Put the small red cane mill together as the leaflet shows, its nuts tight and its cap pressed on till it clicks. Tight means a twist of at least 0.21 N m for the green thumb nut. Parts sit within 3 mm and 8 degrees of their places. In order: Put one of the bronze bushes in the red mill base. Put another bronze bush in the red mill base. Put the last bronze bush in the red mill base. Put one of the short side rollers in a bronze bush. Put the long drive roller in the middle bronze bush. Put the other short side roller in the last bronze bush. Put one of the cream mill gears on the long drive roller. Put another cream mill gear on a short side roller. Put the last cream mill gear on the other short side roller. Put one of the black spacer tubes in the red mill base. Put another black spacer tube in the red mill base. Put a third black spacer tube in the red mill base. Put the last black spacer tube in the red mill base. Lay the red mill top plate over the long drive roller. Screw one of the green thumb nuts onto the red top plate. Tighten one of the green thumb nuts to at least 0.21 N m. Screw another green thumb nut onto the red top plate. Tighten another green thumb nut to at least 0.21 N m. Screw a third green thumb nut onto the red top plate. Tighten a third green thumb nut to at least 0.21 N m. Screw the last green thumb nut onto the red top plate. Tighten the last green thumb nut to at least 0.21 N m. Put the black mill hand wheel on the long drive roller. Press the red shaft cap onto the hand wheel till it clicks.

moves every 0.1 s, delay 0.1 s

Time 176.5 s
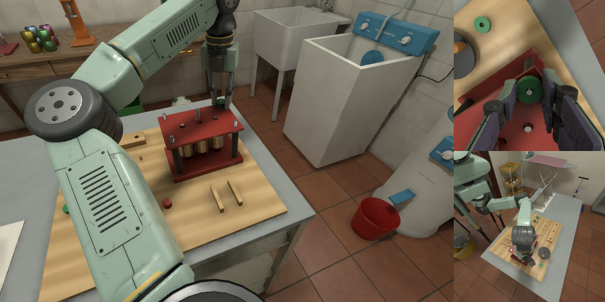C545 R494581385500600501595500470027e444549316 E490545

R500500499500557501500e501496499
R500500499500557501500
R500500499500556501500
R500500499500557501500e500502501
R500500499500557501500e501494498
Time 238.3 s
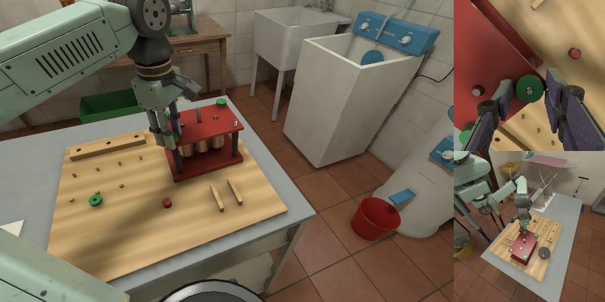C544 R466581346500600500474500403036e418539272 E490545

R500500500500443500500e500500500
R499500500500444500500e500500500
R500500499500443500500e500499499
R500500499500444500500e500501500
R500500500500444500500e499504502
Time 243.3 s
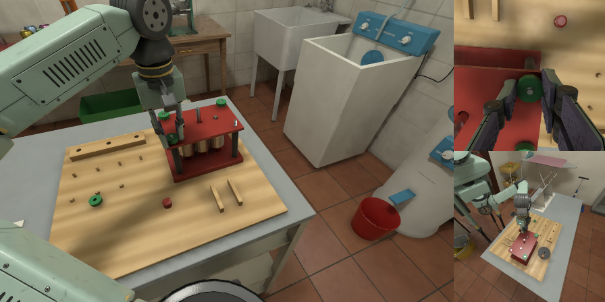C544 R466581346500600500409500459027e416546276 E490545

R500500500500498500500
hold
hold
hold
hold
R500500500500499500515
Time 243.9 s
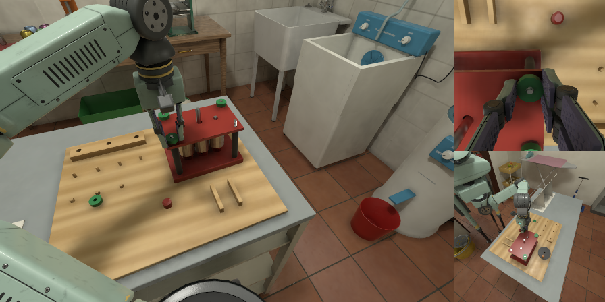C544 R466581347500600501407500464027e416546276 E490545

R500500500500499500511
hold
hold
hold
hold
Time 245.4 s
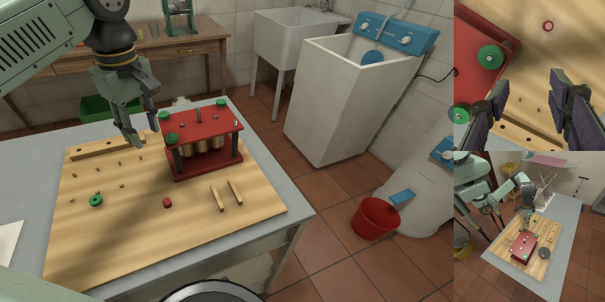C544 R451574340500600500449500414045e416538261 E490545

R464510485500453500500e494507473
R464512484500453500500e495508474
R464516484500453500500e496508474
R463520485500453501500
R464528485499454501500
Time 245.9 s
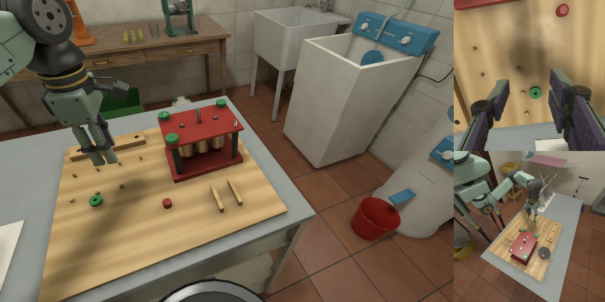C544 R432580332501600500531500405045e412543247 E490545

R466536485500456500500
R472544488500464500500
R481546492500475500500
R490539496500486501500
R496528498500494501500
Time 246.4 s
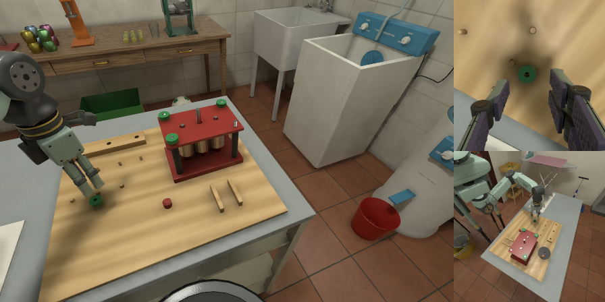C544 R417600326501600500585499447045e412547236 E490545

R499513499
R500505500
hold
R500500500
R500501500
R500508500
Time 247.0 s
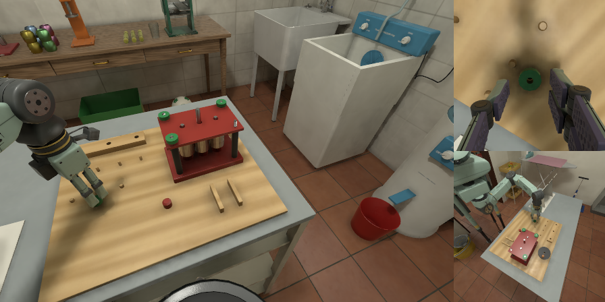C544 R416607325500600500587500451045e411550235 E490545

R500516499
R500519499
R500516500
R500510500
hold
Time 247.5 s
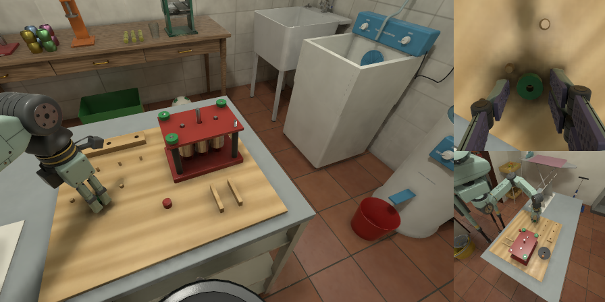C544 R416614325500600500587500451045e410553235 E490545

hold
R500499500500500500473
hold
R500500500
hold
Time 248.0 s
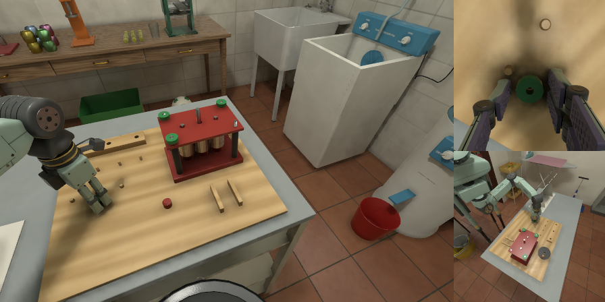C544 R416615325500600500587500451039e410553235 E490545

hold
hold
hold
hold
hold
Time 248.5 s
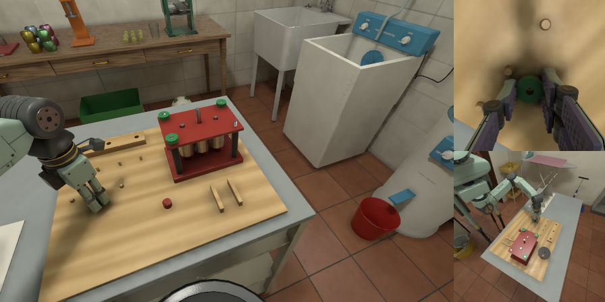C544 R416615325500600500587500451027e410553235 E490545

hold
R500488500
R501475500501499500500
R505460500501496500500
R511453499500493500500
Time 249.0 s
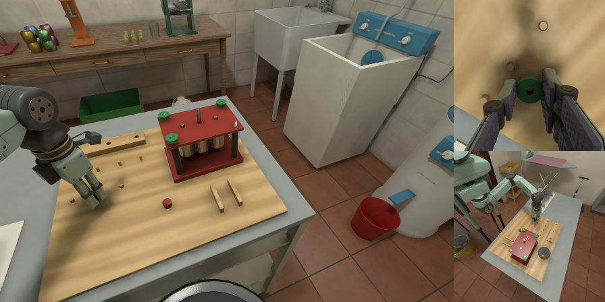C544 R416608325500600501588500452027e410551235 E490545

R522452500499488500500e505484506
R531454500499481500500e505486508
R540460502500476499500e502492513
R547466503500472499500e499497519
R551473506500469499500e499497525
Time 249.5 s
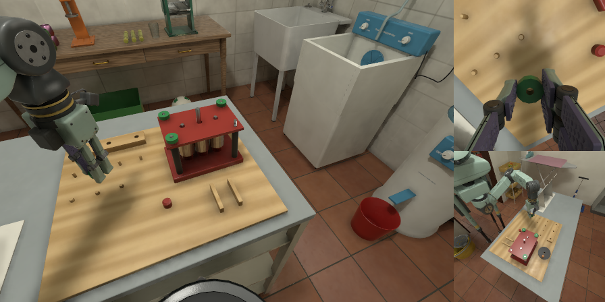C544 R431585325500600501598500481027e413542237 E490545

R552480508499468499500e499498531
R554483511499467499500e502494536
R554486514500466500500e506490539
R553489518500466500500e509488541
R553492521500465499500e513487543
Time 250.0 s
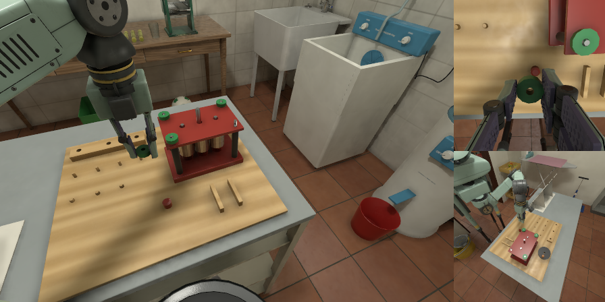C544 R458575331499600500592501539027e414539253 E490545

R552494524500465499500e514491548
R551495527501464499500e517495552
R549496531501464500500e520497553
R547497533501464500500e524501555
R546499536501464499500e527502553
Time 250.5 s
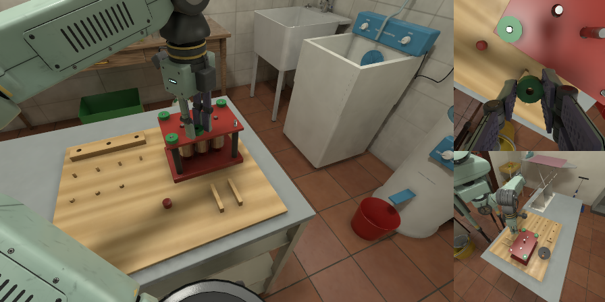C544 R485572344499600500551501586027e423534279 E490545

R542500537501466499500e529504548
R536502534501470499500e529500539
R528505528501476500500e524497526
R516509517501485500500
R506511508501493500500
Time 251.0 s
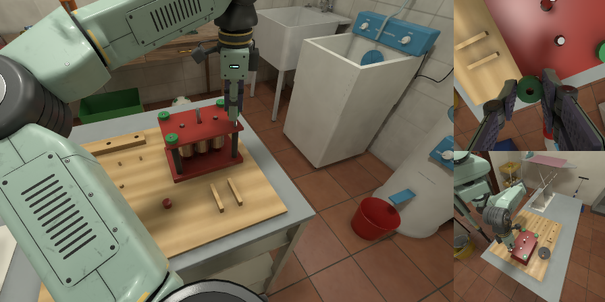C544 R503573360500600500502500600027e437534301 E490545

R500508502
hold
hold
hold
R499504500
R499507501
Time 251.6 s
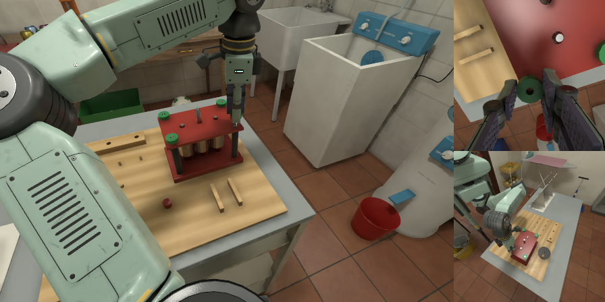C544 R504575361500600500498500600027e438535303 E490545

R500509501
R500509500
R500509500
R500507500500503500500
R500505500500522500500
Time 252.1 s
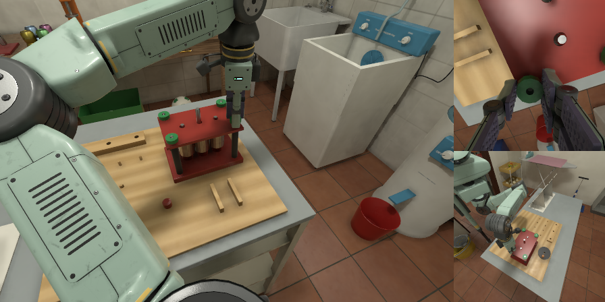C544 R504580362500600500499500600027e437536303 E490545

R500501500500543500500
R500501500499555500500
R500501500500558500500e498523512
R500501500500557500500
R500501500499557500500e500509505
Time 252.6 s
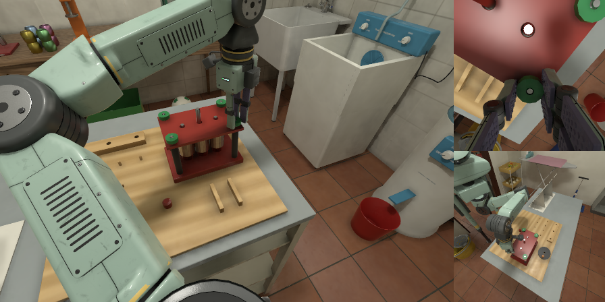C544 R504581362500600501564500577027e436544307 E490545

R500501500500558500500
R500501500500557500500e500502501
R500501500500558500500e501500501
R500501500500556500500e500498499
R500501500500556500500e501500501
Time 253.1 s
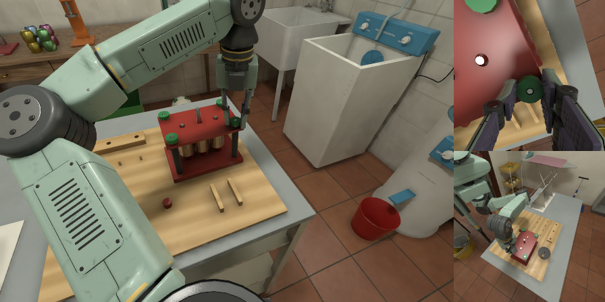C544 R504580362500600500599500484027e436547308 E490545

R500501500500558500500e501498500
R500501500500557501500e501500501
R500501500500556501500e501503503
R500501500500557500500e500501501
R500501500500557500500e500500500
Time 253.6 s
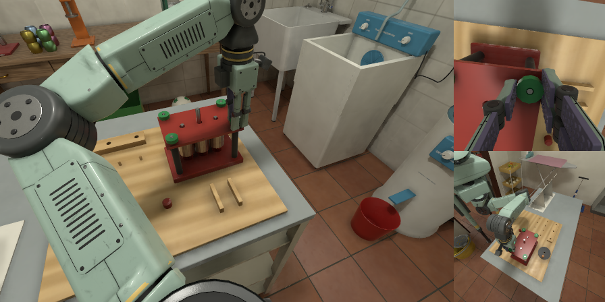C544 R504581362500600500539500408027e436548309 E490545

R500501500500558500500e501498499
R500501500500557500500e500500500
R500501500500557500500e500498499
R500501500500556500500
R500501500500556500500e500500500
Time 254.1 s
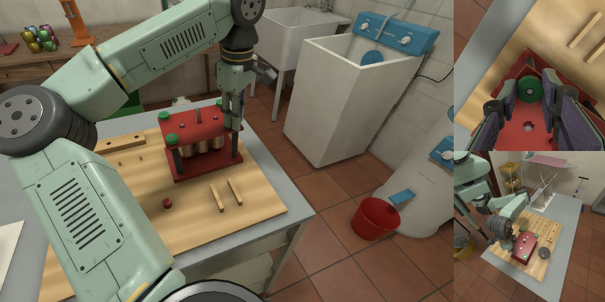C544 R504581362500600500441500419027e436547309 E490545

R500501500500558500500e500500500
R500501500501557500500e499496497
R500501500500556500500e500502501
R500501500500558500500e500506503
R500501500500553500500e499502500
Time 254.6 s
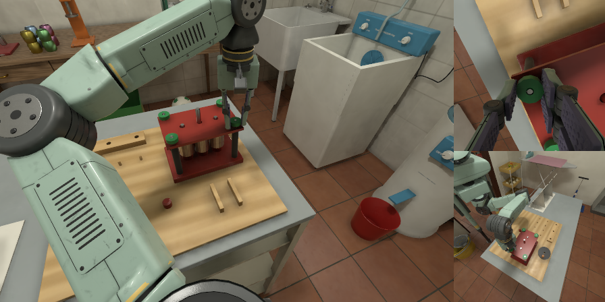C544 R504581362500600500400500507027e436547309 E490545

R500501500500534500500
R500501500500514500500
hold
hold
R500501500500500500514
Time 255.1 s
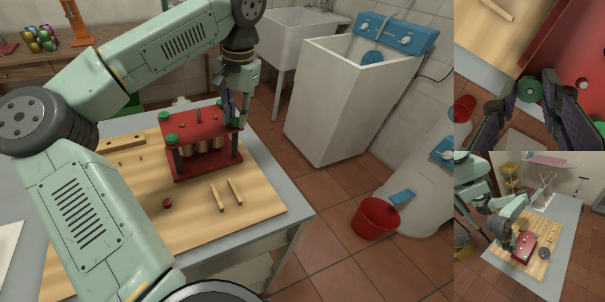C544 R504581362500600500417500556027e436548309 E490545

R500501500500498500509
R500501500500479500500
R500500500500457500500e500483491
R500500500500445500500
R500499501501443500500
